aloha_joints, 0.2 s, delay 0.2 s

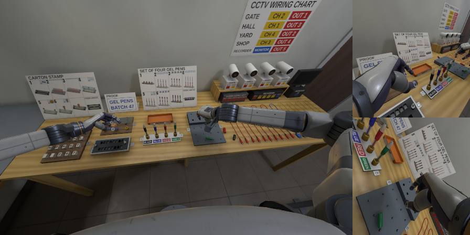R joints 73 60 -96 115 35 -45 39, 549 -217 126, 22 -14 -97, 82 56 10, 21, tips 15 22 124, 15 72 125, 6 44 74, -10 40 66, -21 39 60. L joints 93 71 -127 100 21 23 99, 533 249 175, 3 -73 -68, -92 24 -30, 10, tips 15 -29 124, 15 -64 125, 7 -44 74, -10 -40 66, -21 -39 60. Torso joints 727. Base. Head -7 49. Camera 128 -9 656, 66 -8 -75, -12 -99 0
[1.631, 1.241, -2.213, 1.740, 0.368, 0.398, 1.735, 0.10, 0.015, -0.029, 0.124, 0.015, -0.064, 0.125, 0.007, -0.044, 0.074, -0.010, -0.040, 0.066, -0.021, -0.039, 0.060, 1.281, 1.054, -1.670, 2.013, 0.611, -0.781, 0.686, 0.22, 0.015, 0.022, 0.124, 0.015, 0.072, 0.125, 0.006, 0.044, 0.074, -0.010, 0.040, 0.066, -0.021, 0.039, 0.060, 0.727, 0.000, 0.000, 0.000, -0.120, 0.849]

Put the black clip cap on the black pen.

[1.630, 1.241, -2.212, 1.740, 0.368, 0.398, 1.734, 0.11, 0.015, -0.029, 0.124, 0.015, -0.064, 0.125, 0.006, -0.044, 0.073, -0.010, -0.040, 0.066, -0.021, -0.039, 0.060, 1.224, 1.292, -1.760, 2.035, 0.447, -0.511, 0.480, 0.12, 0.015, 0.029, 0.124, 0.015, 0.065, 0.125, 0.006, 0.044, 0.073, -0.010, 0.040, 0.066, -0.021, 0.039, 0.059, 0.727, 0.000, 0.000, 0.000, -0.119, 0.849]
